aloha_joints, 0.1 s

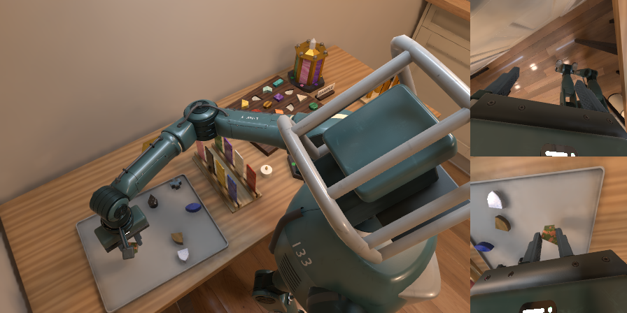R joints 81 18 -86 81 81 -89 -72, 507 -52 81, 1 0 -100, 71 70 1, 29. L joints 5 104 9 127 110 -93 38, 311 362 232, 0 0 -100, 0 -100 0, 110. Torso joints 425. Base. Camera 208 295 922, 6 -62 -78, -99 -10 0
[0.095, 1.817, 0.150, 2.210, 1.915, -1.617, 0.655, 1.00, 1.413, 0.319, -1.502, 1.407, 1.409, -1.561, -1.265, 0.26, 0.425, 0.000, 0.000, 0.000]

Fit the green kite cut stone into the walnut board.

[0.094, 1.819, 0.152, 2.211, 1.916, -1.616, 0.655, 1.00, 1.462, 0.435, -1.435, 1.543, 1.470, -1.652, -1.042, 0.00, 0.425, 0.000, 0.000, 0.000]
